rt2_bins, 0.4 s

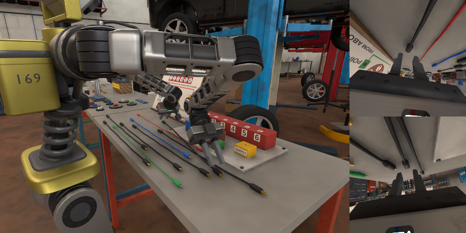R 341 -305 42, -22 -67 -71, 95 -32 1, 27. L 529 191 42, 22 67 -71, -95 31 0, 27. Base. Camera -126 -638 355, 64 72 -28, 75 -67 -1

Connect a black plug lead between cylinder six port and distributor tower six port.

0 128 128 109 128 128 128 193 129 128 110 127 127 128 193 128 128 128
